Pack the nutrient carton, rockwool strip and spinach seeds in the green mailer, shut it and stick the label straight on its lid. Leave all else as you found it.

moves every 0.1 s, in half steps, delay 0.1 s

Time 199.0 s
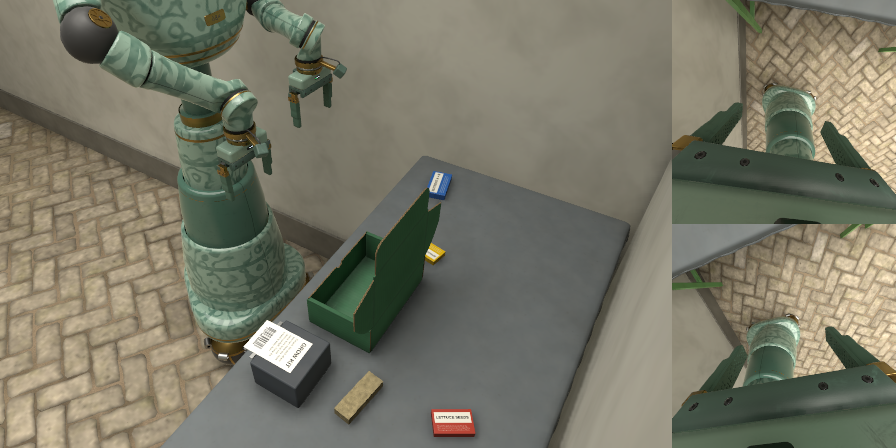C543 R451693493500600499436499423110e399592474 L487686556500600501437501423110e453632619

hold
B501499500
B504496502
B508492503
L500500497 B512488505
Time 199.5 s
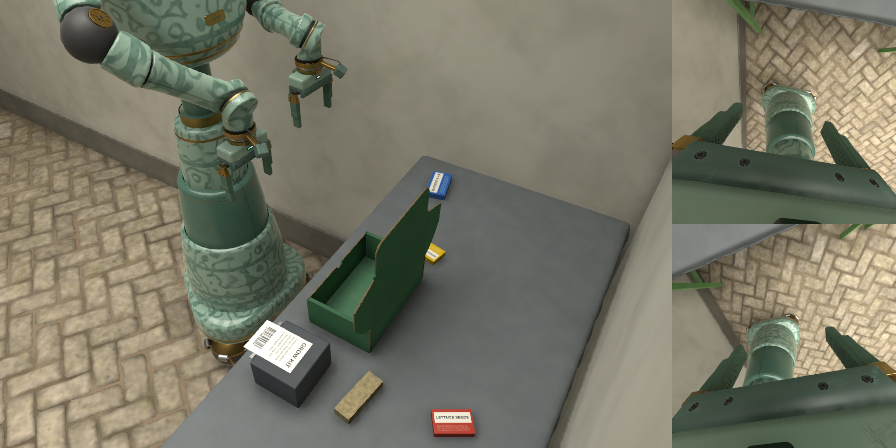C543 R452693492500600499436499423110e400592472 L488686555500600500437500422110e453632617

B516484506
B520480508
B523477509
B525475511
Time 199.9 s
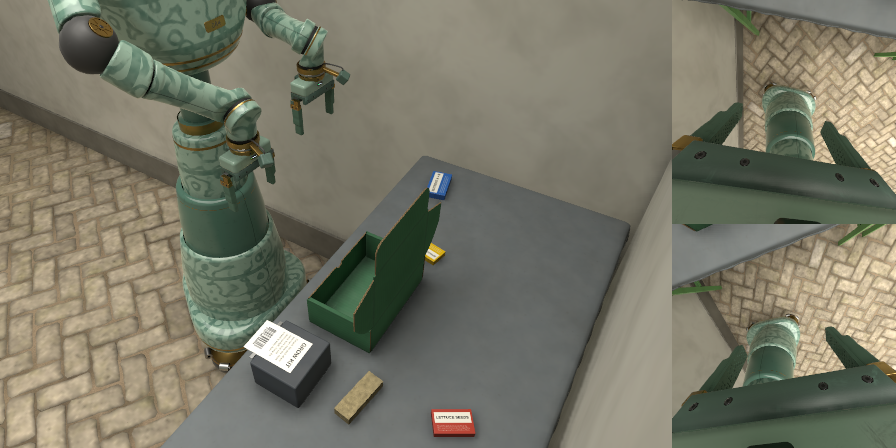C543 R455693481500600499438499422110e403592460 L489686545500600501439500421110e453632607

B528472511
B530470512
B531469512
B532469513
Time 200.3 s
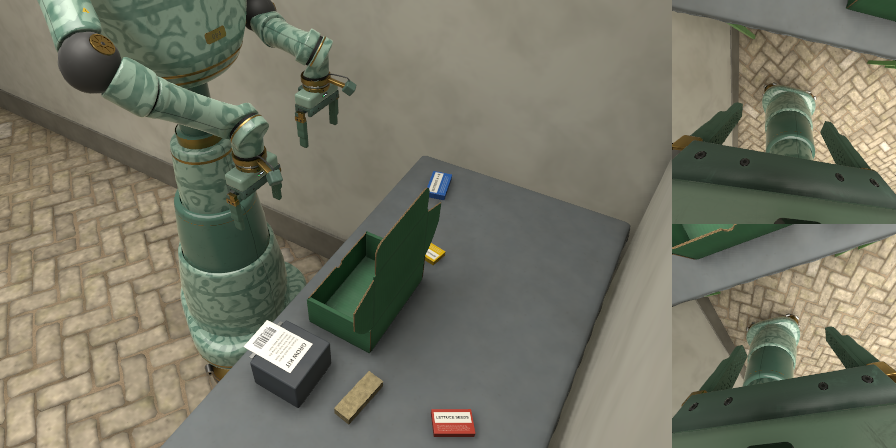C543 R460693465500600499441499420110e409592443 L493686530500600501442501419110e454632591

B532469513
B531469513
B530470512
R499498501 B529471511
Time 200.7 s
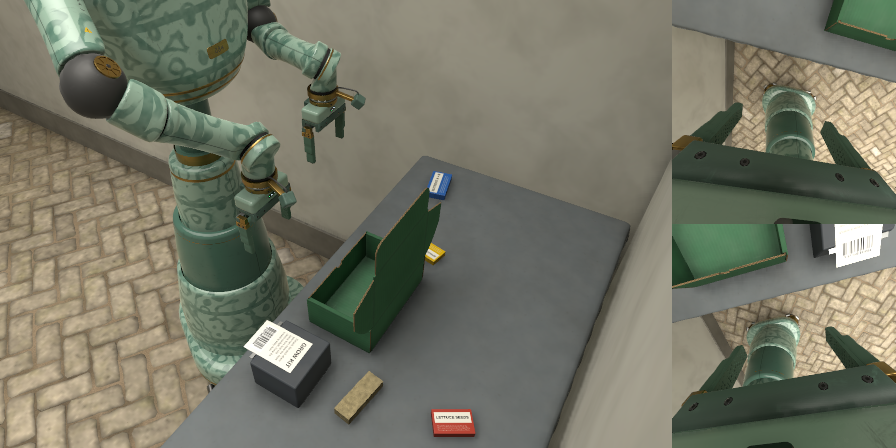C543 R467693449500600499444499417110e417592424 L497686515500600501445501417110e456632574

B527473510
B524477510
B520480509
B517483507
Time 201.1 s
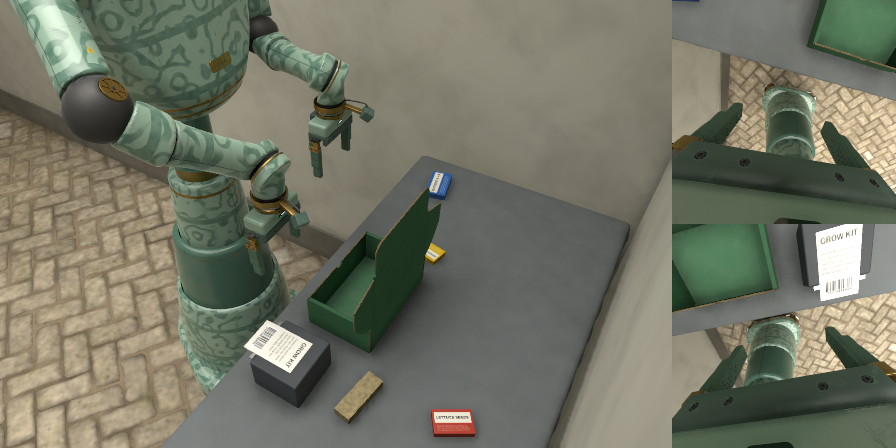C543 R473693436500600499446499416110e423592410 L500686503500600501447501415110e458632561

B514486505
B510490504
B505494502
hold
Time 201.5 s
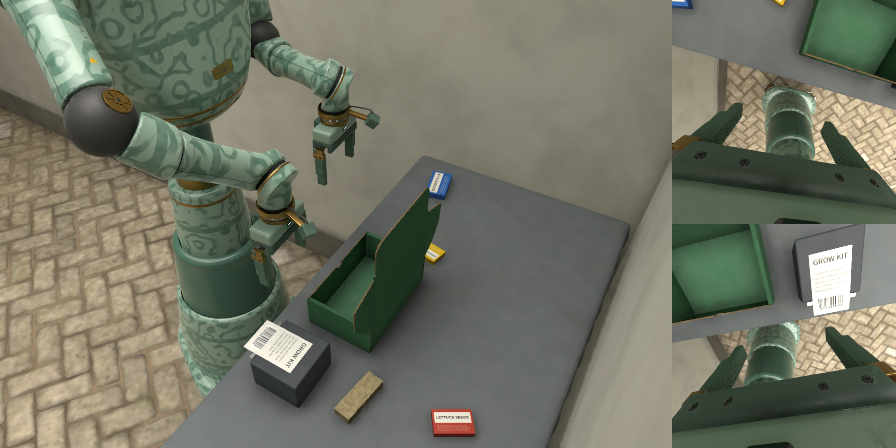C543 R475693430500600499447499415110e426592404 L502686497500600501448501414110e459632555

hold
hold
hold
hold
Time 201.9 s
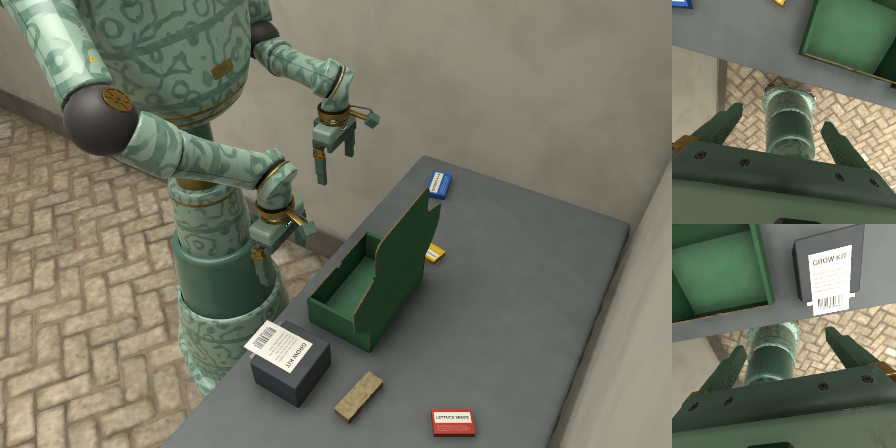C543 R475693431500600499447499415110e426592404 L502686498500600501448501414110e459632555

hold
hold
L541504532500526500497
L584508563500552500494
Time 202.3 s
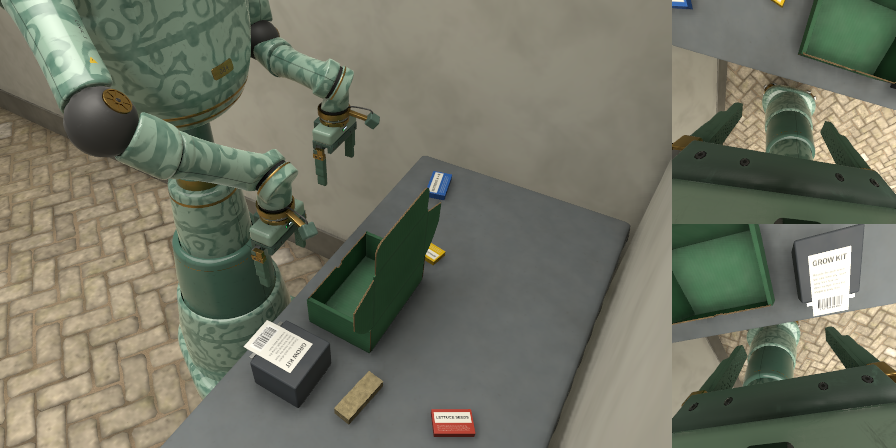C543 R475693430500600499447499415110e426592404 L505686500500600501442501418107e462632557

L604510577500564500500
L605512579500564500497
L602510576500562500500
L602510576499564499496
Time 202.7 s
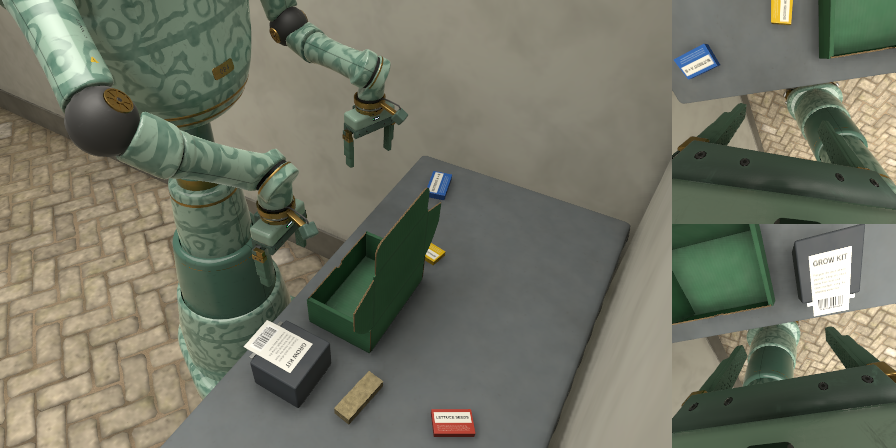C543 R475693431500600499447499415110e426592404 L527688516500600501412500453101e480628570

L601510574499564499500
L602510576500564500497
L602508576500564500500
L601508574499564499497
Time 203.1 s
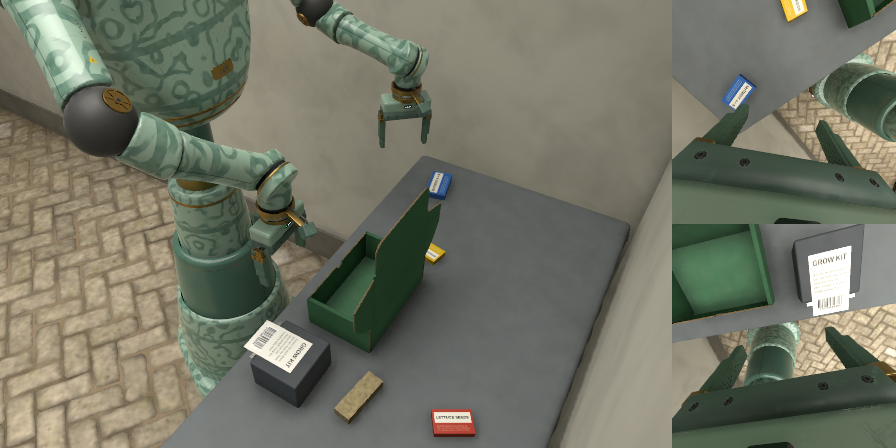C543 R475693431500600499447499415110e426592404 L549691532500600500400500499094e495620577

L599508576499564499500
L594508570500560497500
L560504545500538497500
L521502515501516499500
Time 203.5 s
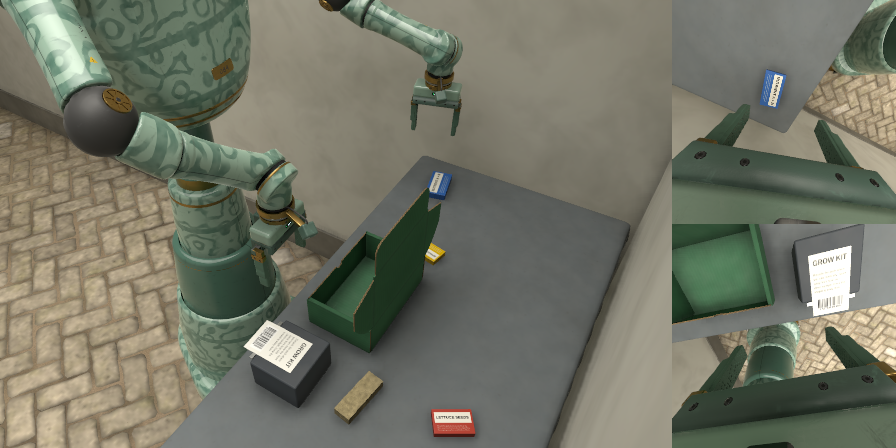C543 R475693431500600499447499415110e426592404 L567693546500600499407500538091e506612575

hold
hold
hold
hold
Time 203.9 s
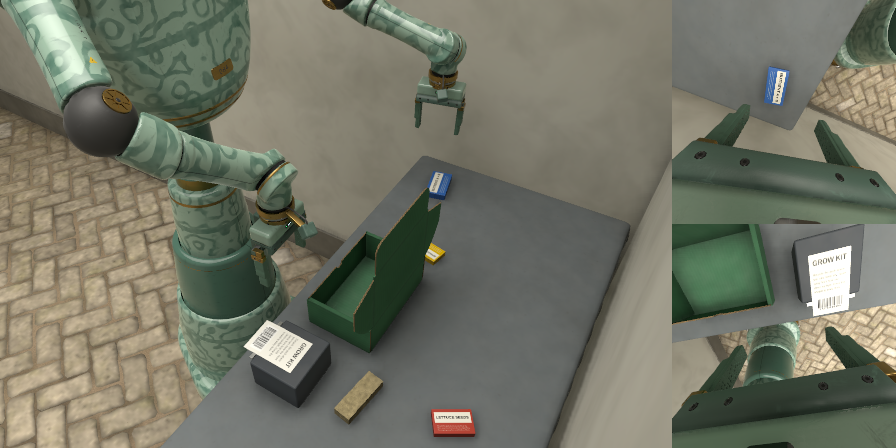C543 R475693430500600499447499415110e426592404 L567692546500600500408500539091e506612575

hold
hold
Re499502496 Le499508504
hold
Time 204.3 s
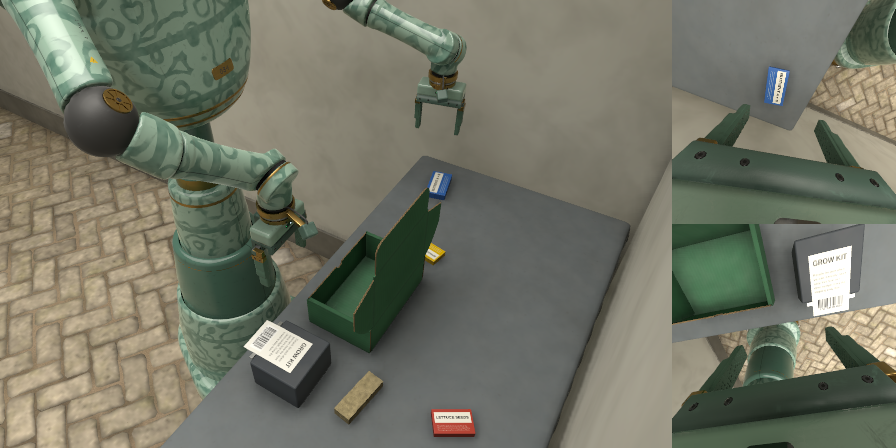C543 R475693431500600499447499415110e426592404 L567693546500600500408500538091e506612575

Re499504493 L499498501e499514510
R500496500e499506490 L500496500e499518513
Re497508489 Le499522513
Re499508490 Le499520513
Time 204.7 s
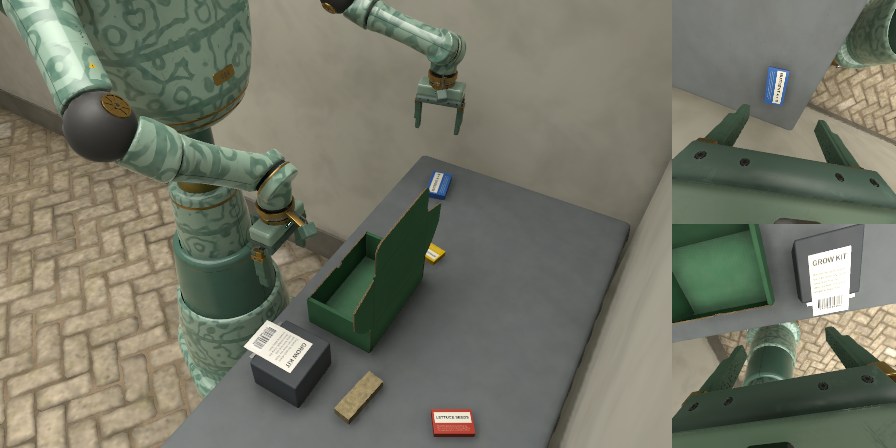C543 R475693430500600499447499415110e425593402 L567692546500600500408500538091e506616577

Re499510490 Le500522514
Re497512489 Le500526514
Re497512489 Le500528514
Re497514486 Le500530514
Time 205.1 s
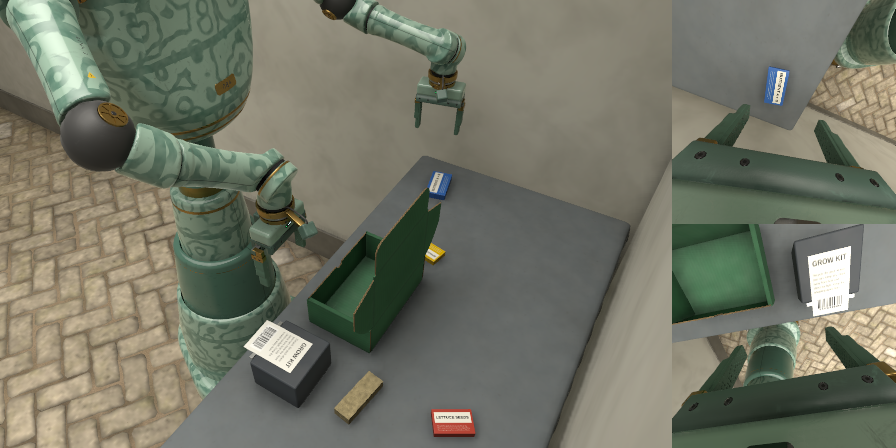C543 R475693430500600499447499415110e425596400 L567692546500600500408500538091e506621580

Re497514486 Le501532516
Re497516486 Le501532516
Re497516486 Le504534516
Re497516486 L499498501e504534516
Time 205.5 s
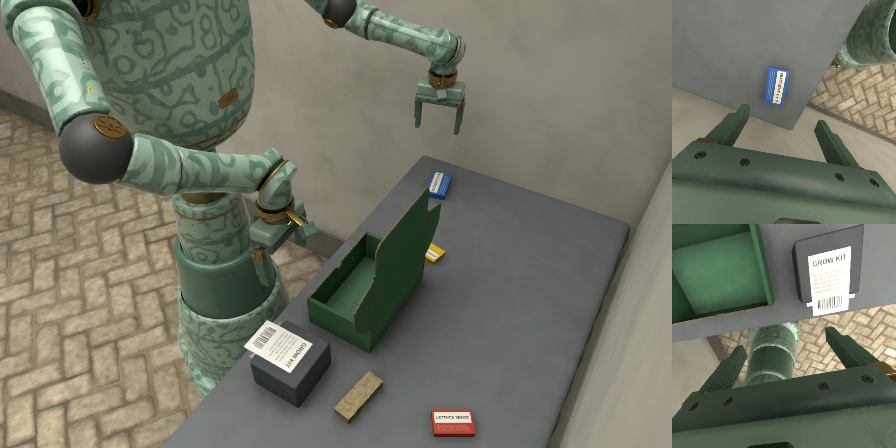C543 R475693430500600499447499415110e424599397 L567692546501600500408500538091e506628584

Re497516486 Le506534514
Re499516487 Le506532511
Re497518489 Le507532510
Re497516489 Le509530511
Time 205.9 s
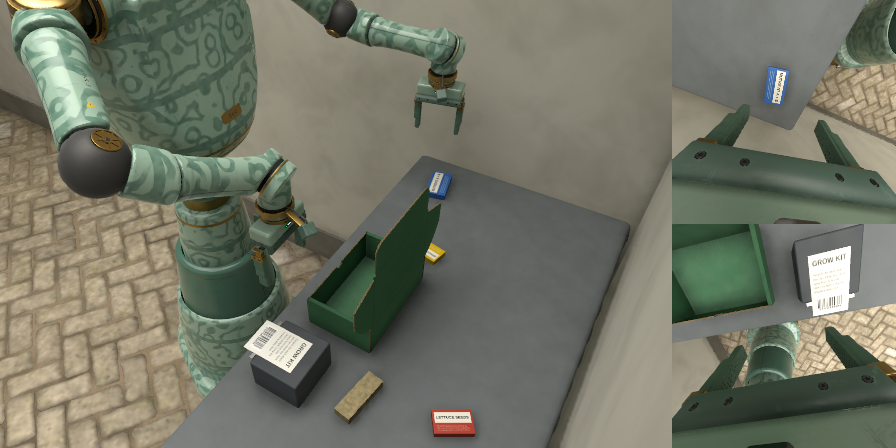C543 R475693431500600499447500415110e423603394 L567692546501600500408500538091e507635586

Re499518487 Le509530511
Re497518489 Le510530510
Re499516490 Le510528510
Re500516489 Le510528510
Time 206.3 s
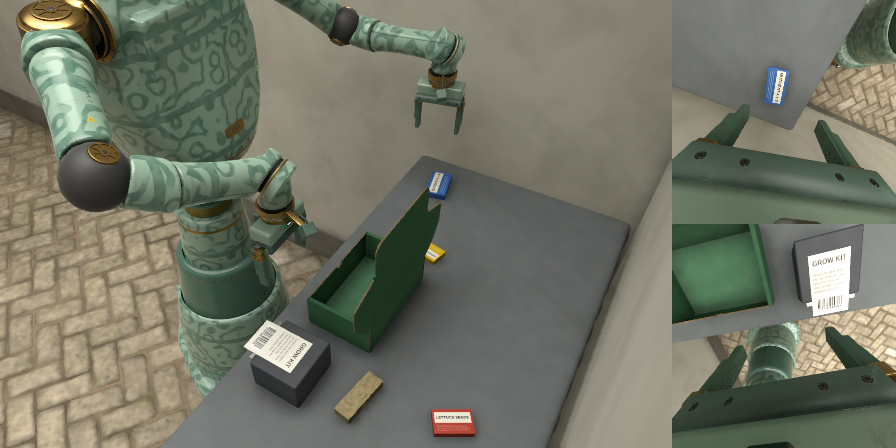C543 R475693431500600499447500415110e423606391 L567692546501600500408500538091e509642589

Re499516490 Le511526511
Re499516490 Le513526510
Re499518490 Le513526510
Re499518490 Le514524511
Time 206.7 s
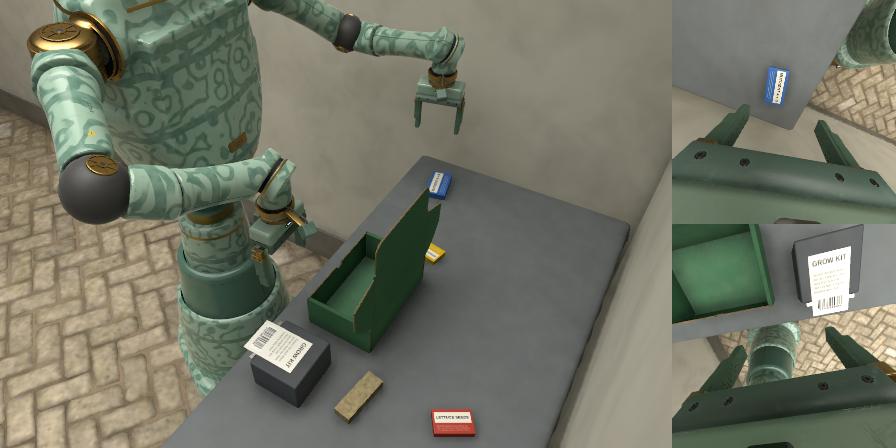C543 R475693431500600499447500415110e422610389 L567692546501600500408500538091e512647591

R499500499e500518492 Le514522511
Re500516492 L499500501e514520511
Re501516493 Le514520511
Re501516493 Le516518510
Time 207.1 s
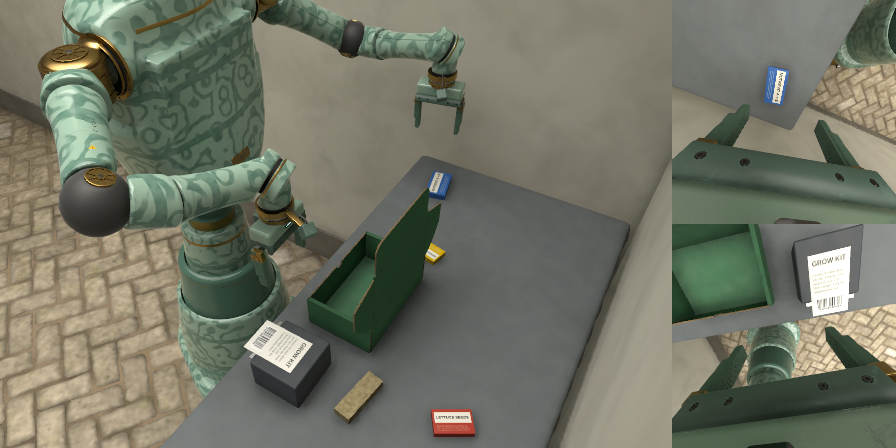C543 R475693430500600499447500415110e422614387 L567692546501600500408500538091e515652594

Re501518493 Le517516511
Re501518493 L500500500e517516511
Re501518493 Le517516511
R500500500e501518493 Le516514510
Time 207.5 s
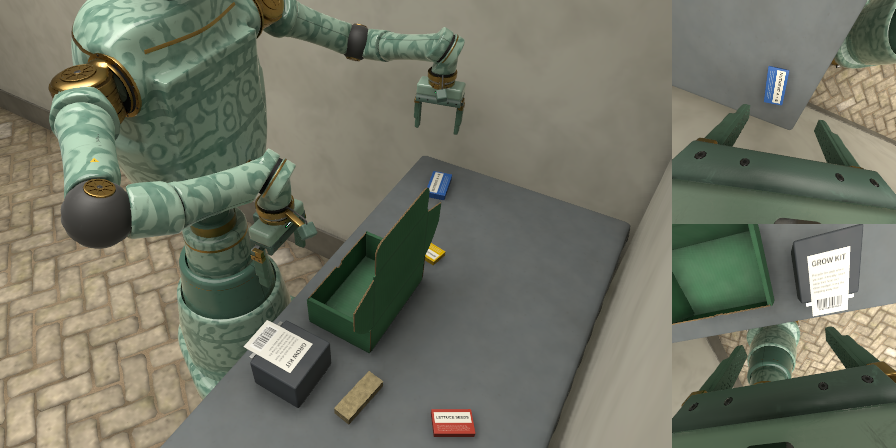C543 R475693430500600499447500415110e422617385 L567692546501600500408500538091e518655596

Re503516494 Le514512508
Re503512497 Le510508507
Re503510497 L500500500e509506506
Re503508497 Le507506504
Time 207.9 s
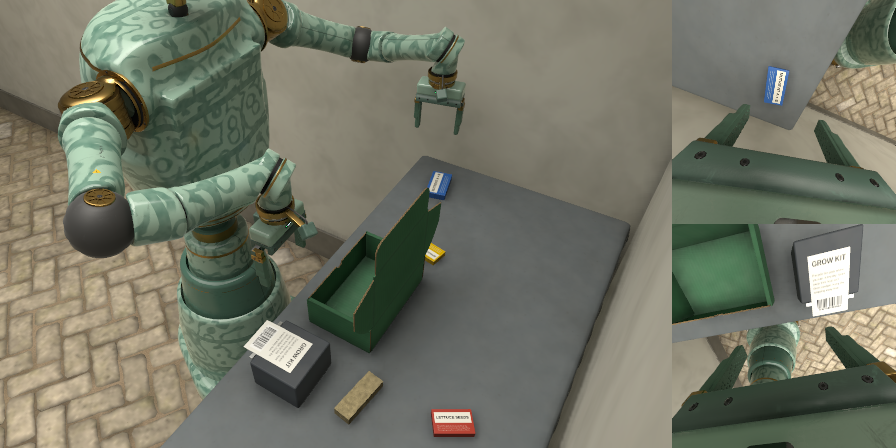C543 R475693430500600499447500415110e422620384 L567692546501600500408500538091e521657598

R499502501e503508497 L500502500e507506504
R500502500e501506499 Le506506503
Re501506499
L499500501
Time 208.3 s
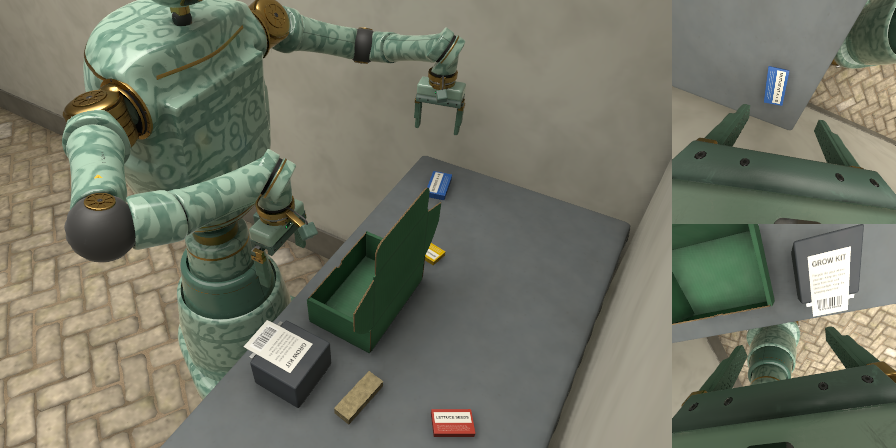C543 R475693430500600499447500415110e422621384 L567692546501600500408500538091e522658598

hold
hold
hold
L513548504489498506500
L525596508477496509500
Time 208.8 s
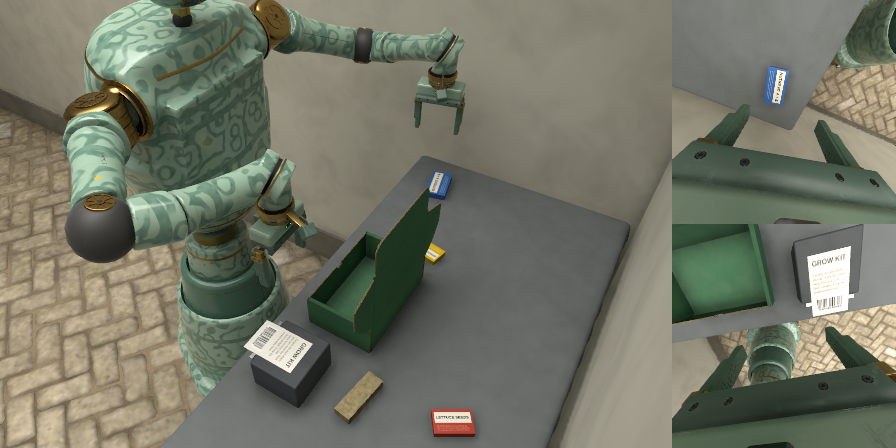C543 R475693430500600499447500415110e422621384 L568693546500600499408501538091e521661598

L533622513472494511500e460588469
L530614513475496509500e467574462
L516572507486498506500e480542475
L504528504
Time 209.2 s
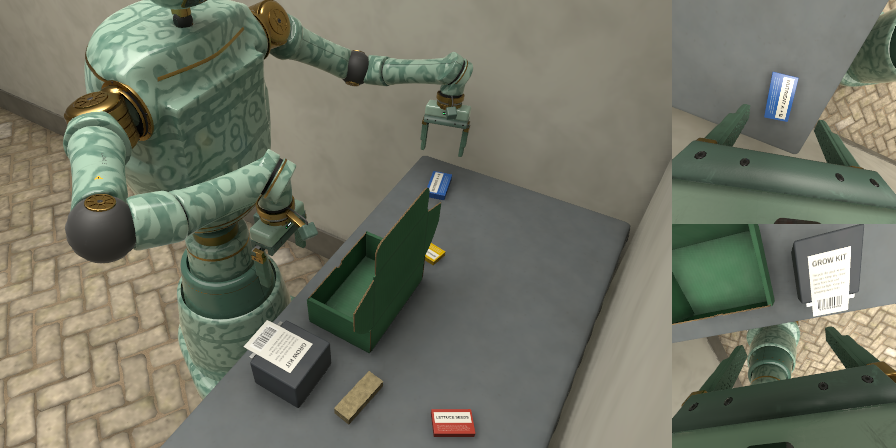C543 R475693431500600499447500415110e422621384 L574717548492598481407499536091e515675592

hold
hold
hold
L499532493
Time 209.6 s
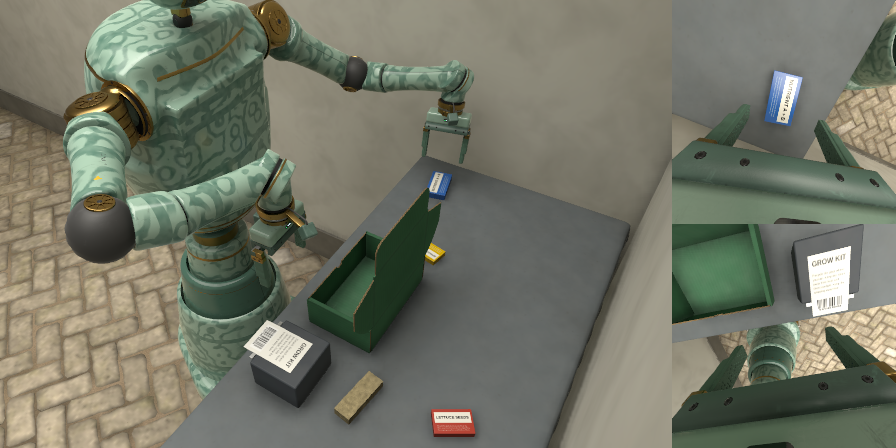C543 R475693431500600499447500415110e422621384 L574718548492598481406499535091e515675591

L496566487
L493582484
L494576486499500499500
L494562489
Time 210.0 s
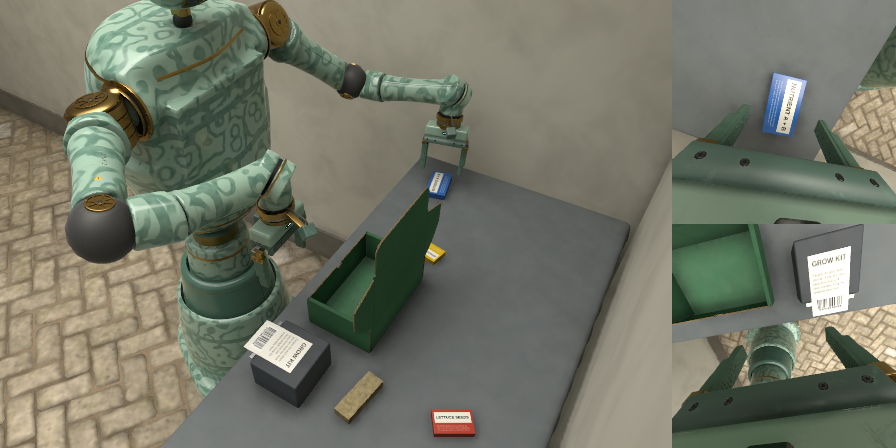C543 R475693430500600499447500415110e422622384 L573733546492598480406499535091e512681586

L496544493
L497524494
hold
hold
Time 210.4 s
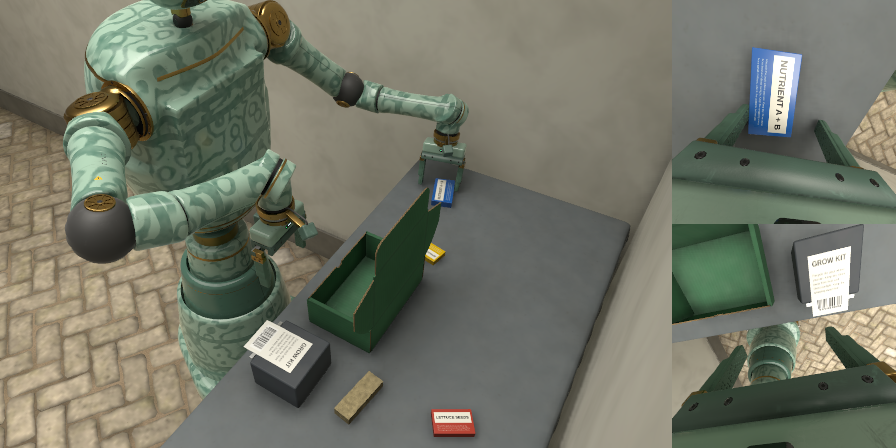C543 R475693430500600499447500415110e422621384 L572739544492598480406500535091e511683584

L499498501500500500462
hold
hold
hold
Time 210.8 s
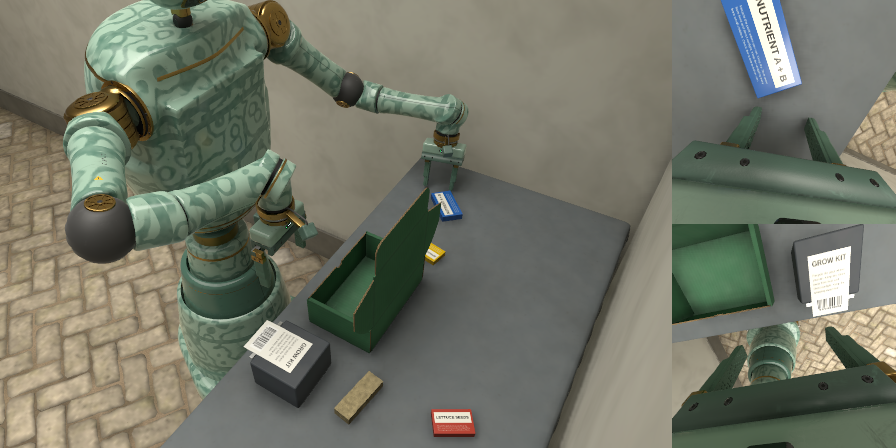C543 R475693431500600499447500415110e422622384 L572739544492598480407500535053e511683584

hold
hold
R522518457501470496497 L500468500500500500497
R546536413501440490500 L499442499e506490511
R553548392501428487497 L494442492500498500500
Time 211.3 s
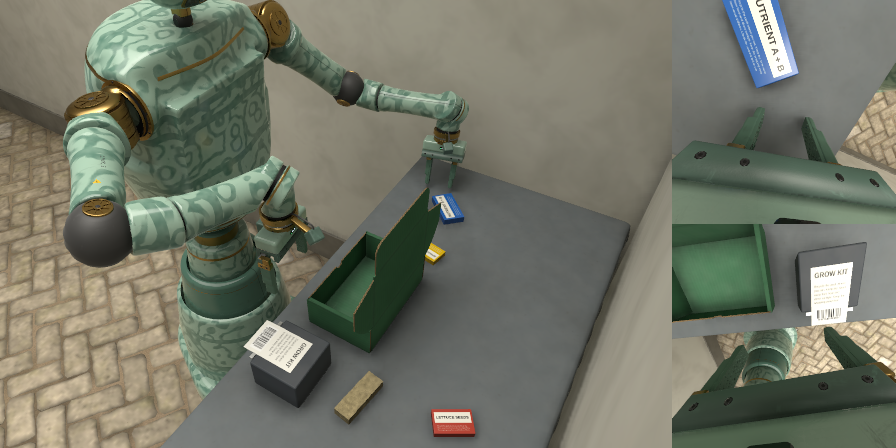C543 R480697422503600501466502406107e419626382 L573733544493598480406500535050e511682586

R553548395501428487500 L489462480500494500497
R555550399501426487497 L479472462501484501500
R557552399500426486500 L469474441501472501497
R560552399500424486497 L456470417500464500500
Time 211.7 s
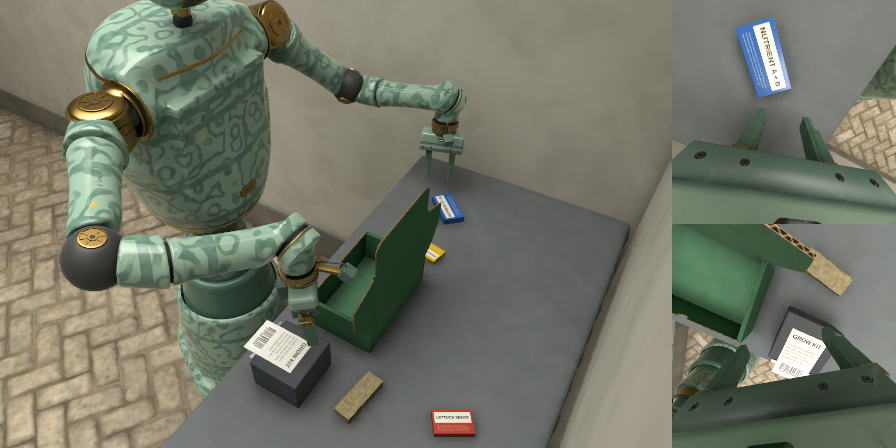C543 R493709398510599507526504403098e417637382 L567725534496598480402500521044e511682586

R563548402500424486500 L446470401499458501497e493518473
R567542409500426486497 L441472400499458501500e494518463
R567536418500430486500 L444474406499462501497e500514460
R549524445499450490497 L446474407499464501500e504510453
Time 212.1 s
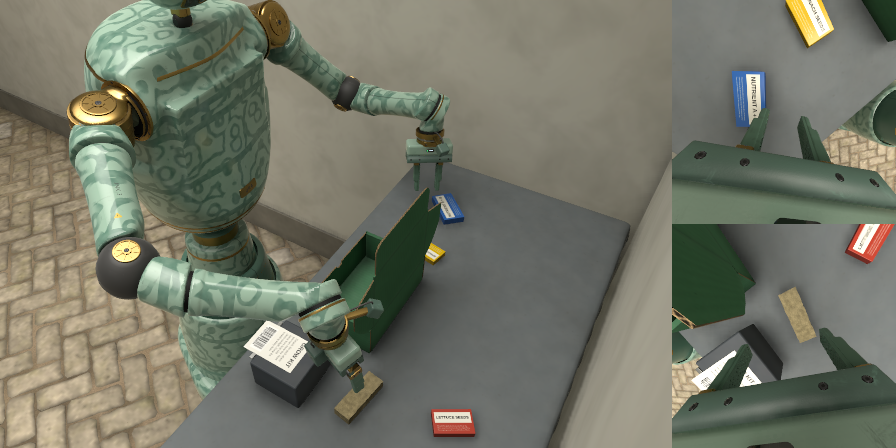C543 R505716381513598514567502426095e429645388 L557720516501598479400500495038e510685580

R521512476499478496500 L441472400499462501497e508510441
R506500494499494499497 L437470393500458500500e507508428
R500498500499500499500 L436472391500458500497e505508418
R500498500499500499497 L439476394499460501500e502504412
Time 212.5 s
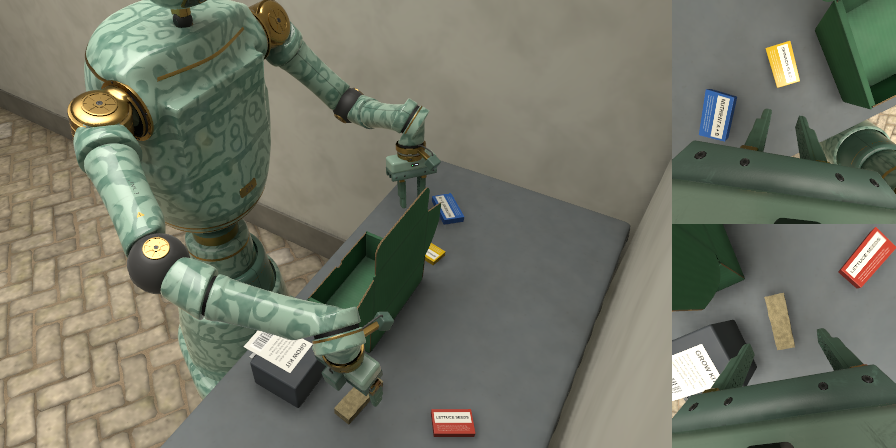C543 R507718378513598515574501433089e433647391 L544715494508598481406501466032e511687565

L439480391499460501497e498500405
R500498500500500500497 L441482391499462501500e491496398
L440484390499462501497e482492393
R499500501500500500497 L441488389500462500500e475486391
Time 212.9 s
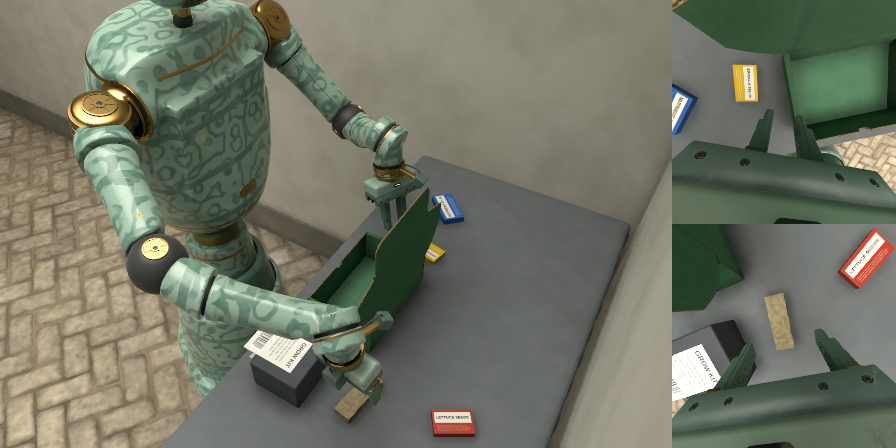C543 R507718378513598515574501433080e433647391 L530711467512598484421500438026e509686544

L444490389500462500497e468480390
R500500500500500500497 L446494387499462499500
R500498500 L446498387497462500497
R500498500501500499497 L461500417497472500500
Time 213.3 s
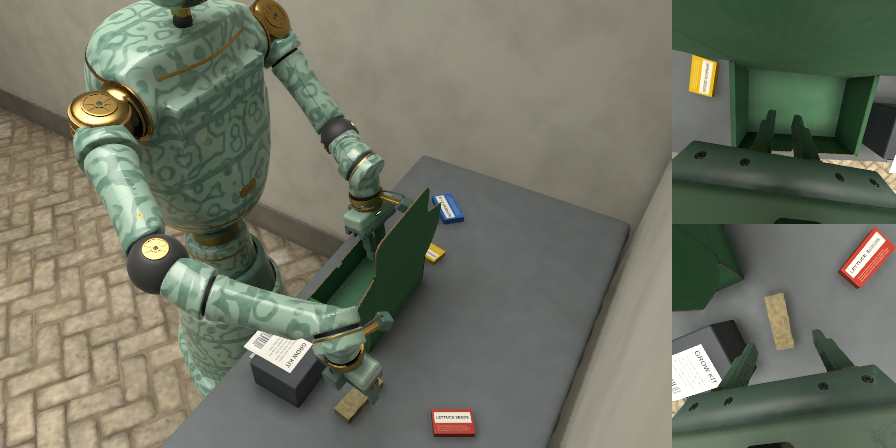C543 R507718378513598515574501433077e433647391 L520710446516598488439500421020e502680520

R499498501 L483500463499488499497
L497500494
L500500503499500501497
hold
